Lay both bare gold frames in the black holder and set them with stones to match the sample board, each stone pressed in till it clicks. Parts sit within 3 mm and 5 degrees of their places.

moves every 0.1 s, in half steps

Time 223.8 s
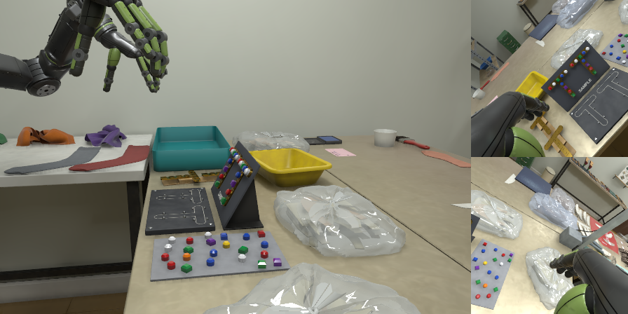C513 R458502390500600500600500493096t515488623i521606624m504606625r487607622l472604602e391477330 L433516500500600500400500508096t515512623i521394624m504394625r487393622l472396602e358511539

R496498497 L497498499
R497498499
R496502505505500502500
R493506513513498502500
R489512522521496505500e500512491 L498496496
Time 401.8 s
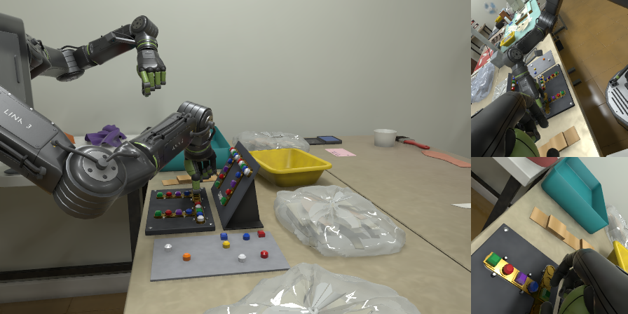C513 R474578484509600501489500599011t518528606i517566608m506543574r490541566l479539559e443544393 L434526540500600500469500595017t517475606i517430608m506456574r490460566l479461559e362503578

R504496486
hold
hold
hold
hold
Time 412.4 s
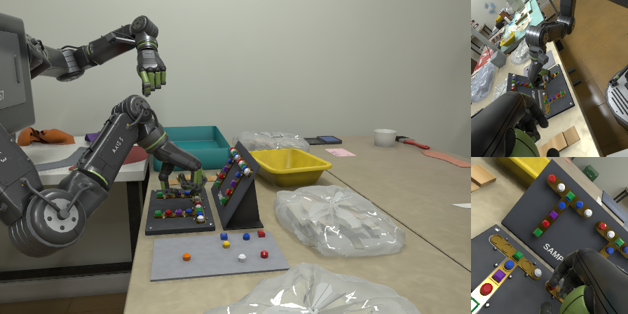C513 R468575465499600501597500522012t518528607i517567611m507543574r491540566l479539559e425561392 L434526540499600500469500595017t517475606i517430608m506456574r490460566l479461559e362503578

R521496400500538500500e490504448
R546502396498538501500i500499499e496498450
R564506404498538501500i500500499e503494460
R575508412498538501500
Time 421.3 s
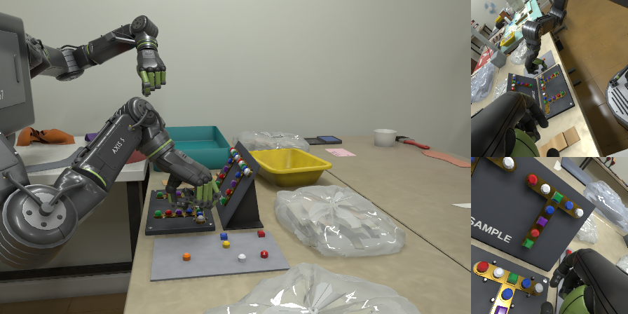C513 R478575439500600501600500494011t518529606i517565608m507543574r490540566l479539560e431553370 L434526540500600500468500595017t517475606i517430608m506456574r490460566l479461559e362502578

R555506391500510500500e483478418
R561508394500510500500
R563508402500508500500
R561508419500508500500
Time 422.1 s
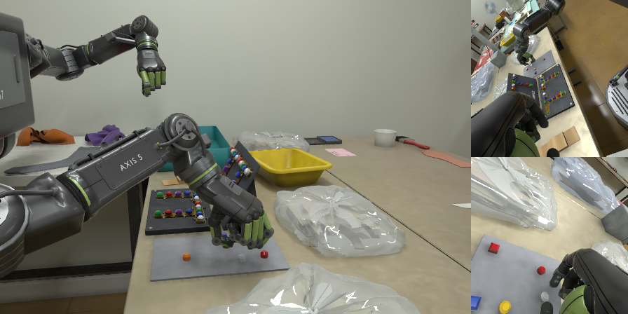C513 R501579407499600501598501481011t518529606i517565608m507543574r490540566l479539560e428546352 L434526540499600500468500595017t517475606i517430608m506456574r490460566l479461559e362502578

hold
hold
hold
hold
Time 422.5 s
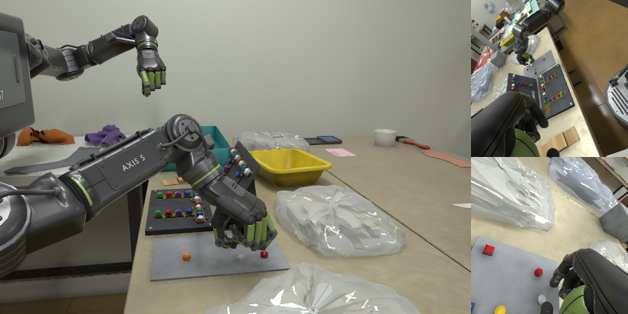C513 R501579407500600501598500480011t518529606i517565608m507543574r490540566l479539560e429546353 L434526540499600500469500595017t517475606i517430608m506456574r490460566l479461559e362502578

R497514499
R497526499
R497524499
R497514499
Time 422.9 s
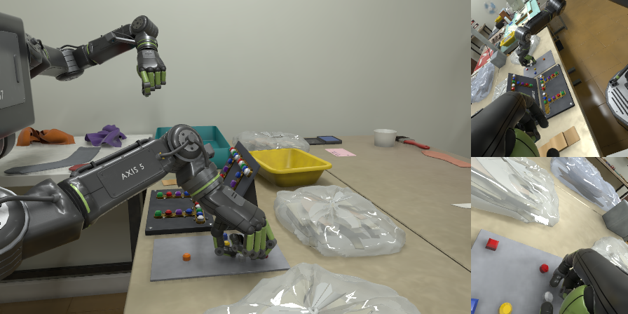C513 R501584407500600501598501480011t518529606i517565608m507543574r490540566l479539560e427547353 L434526540499600500469500595017t517475606i517430608m506456574r490460566l479461559e362502578

hold
hold
hold
Rt500504500i501495500
hold
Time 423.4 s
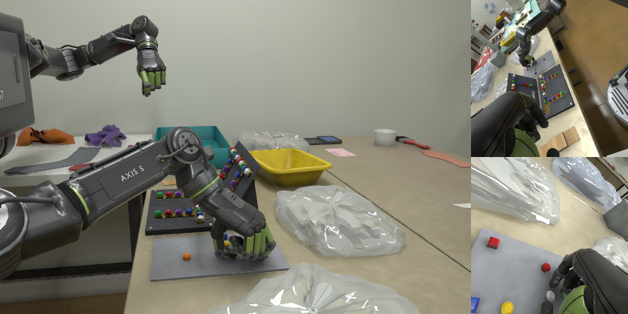C513 R501584407500600501598500480007t518531606i518563608m507543574r490540566l479539560e427548353 L434526540499600500469500595017t517475606i517430608m506456574r490460566l479461559e362502578

Ri501495500
Rt500502500i500495500
Rt500502500i500495500
Rt500502500i499500500
Rt500500499i500499499m500500499l500500499
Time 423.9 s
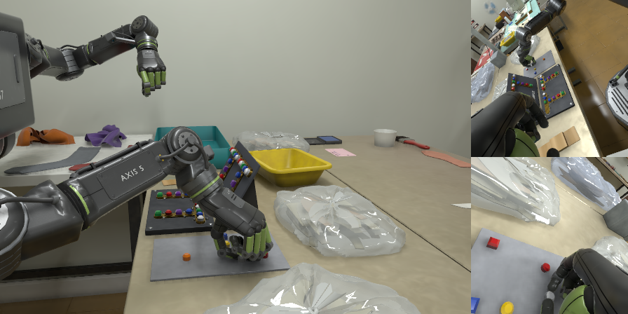C513 R501584407500600501598500480003t518533607i518558608m507543574r490540566l479539560e427547353 L434526540499600500469500595017t517475606i517430608m506456574r490460566l479461559e362502578

Rm500500497r500500498l500500498
R499500498t500501499i500497499r500500497l501500497
Rm500500497
R499492498r500501498
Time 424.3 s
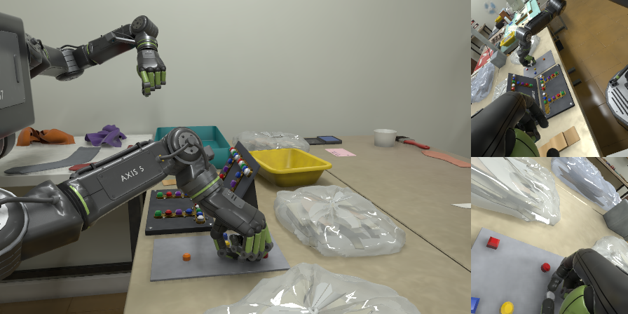C513 R501584407500600501598500480002t518533606i518558608m507543571r490540563l479539557e427548353 L434526540499600500469500595017t517475606i517430608m506456574r490460566l479461559e362502578

R499478498m500500498l500501499
R489470506500496500500r500501499
R472472520500490500500
R457478539500488500500e502498499
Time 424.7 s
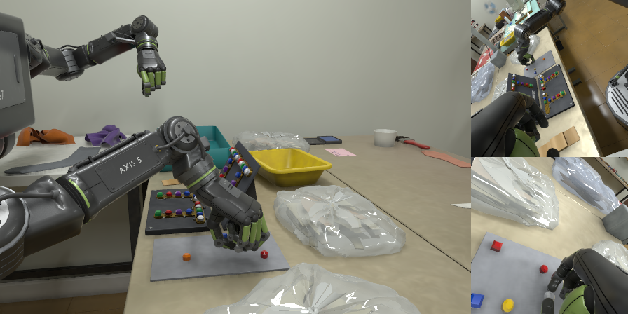C513 R499580409500600500599500483002t518533606i518558608m507543569r490541562l479540556e428547353 L434526540499600500469500595017t517475606i517430608m506456574r490460566l479461559e362502578

R446480561501486502500
R444480578501486502500
R446484586500486500500
R453488589500486500500
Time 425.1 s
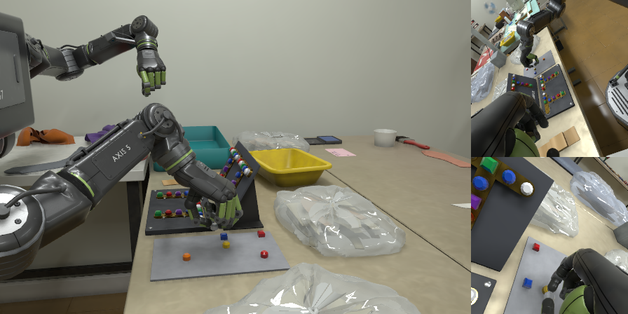C513 R487576425500600500600500493002t518533606i518558608m507543569r490541562l479540556e430549359 L434526540499600500469500595017t517475606i517430608m506456574r490460566l479461559e362502578

R457490589500486500500
R460492590500486500500
R462494591501486502500e520508567
R466496593501486502500e519504569
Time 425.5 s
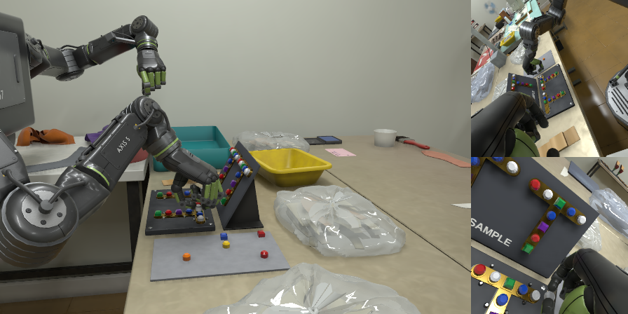C513 R479574444499600500600501504002t518533606i518558608m507543569r490541562l479540556e433552373 L434526540500600500469500595017t517475606i517430608m506456574r490460566l479461559e362502578

R469498594502486499500e513504575
R472500597502486499500e509502577
R474502596500486500500
R479502595500486500500
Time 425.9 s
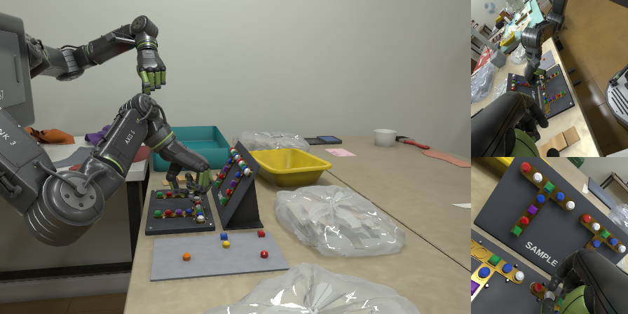C513 R473575465499600500599501514002t518533606i518558608m507543569r490541562l479540556e436552390 L434526540499600500469500595017t517475606i517430608m506456574r490460566l479461559e362502578

R484506597502486499500
R490510592502484499500
R499512578502484499500e508482557
R505512561503486501500e519472535
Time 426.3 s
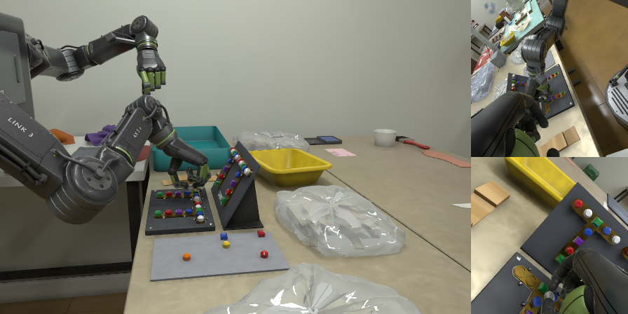C513 R471577485499600500597501525002t518533606i518558608m507543569r490541562l479540556e436550405 L434526540500600500469500595017t517475606i517430608m506456574r490460566l479461559e362503578

R510510540503486501500e524468519
R510506519502490499500e519476506
R505502504e510490501
hold
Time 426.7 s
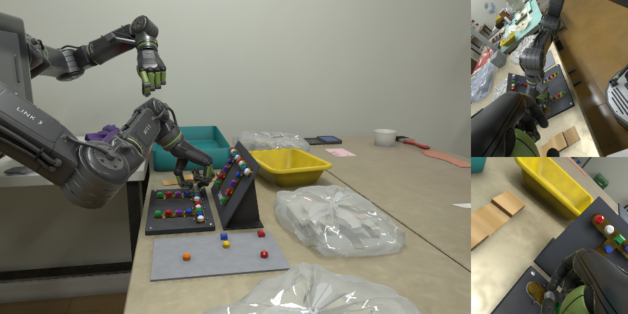C513 R473579491499600500595501532002t518533606i518558608m507543569r490541562l479540556e440545407 L434526540499600500469500595017t517475606i517430608m506456574r490460566l479461559e362502578

hold
hold
hold
R499506498
R501514497
